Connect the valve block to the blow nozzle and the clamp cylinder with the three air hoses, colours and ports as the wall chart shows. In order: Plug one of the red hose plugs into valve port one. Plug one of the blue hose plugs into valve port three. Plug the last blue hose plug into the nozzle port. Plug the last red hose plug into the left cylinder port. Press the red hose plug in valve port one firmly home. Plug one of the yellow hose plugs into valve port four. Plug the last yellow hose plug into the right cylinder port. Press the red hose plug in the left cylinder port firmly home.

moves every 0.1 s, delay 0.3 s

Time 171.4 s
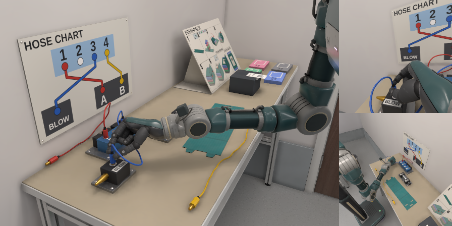C526 R470601411436554445423459548000t516537624i516558626m506544564r490541557l478541551e600589441

R504505498
R503508498
R503511498
R503513498
R503515498
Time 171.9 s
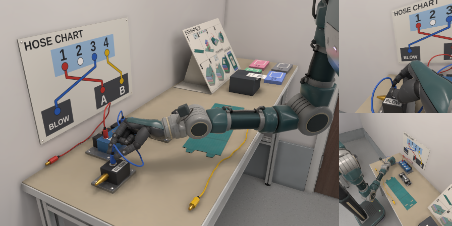C526 R470601411436554445423459549000t515537624i516558626m506545563r490543556l478542551e601589441

R502515499
R502516500
R501516500
R500515499
R499515499
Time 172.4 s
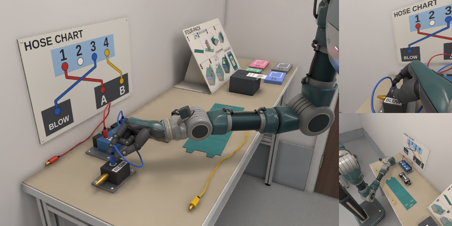C526 R470601411435553445424457549000t515539624i516559626m506545563r490543556l478542551e601589440

hold
R502511498
R503511498
hold
hold
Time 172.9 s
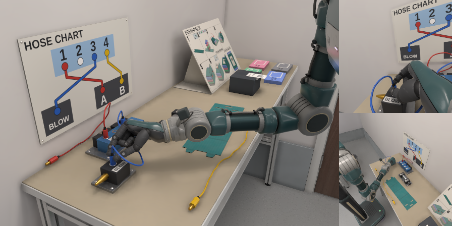C526 R470602411436553445423458549000t515539624i516559626m506545563r490543556l478542551e600589441

R502508498
R501505499
R500501499
R500498499
R500498499
R500497499t503525489i506470486
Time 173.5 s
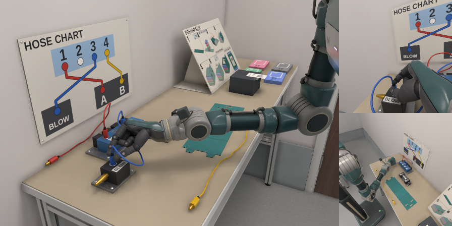C526 R470602411436554445423459549000t515539624i516559626m506545563r490543556l478542551e600589441

Rt502517494i504478492
Rt502513496i503483494
Rt502515495i503481493
Rt502520493i502478491
Rt502518493i503480492
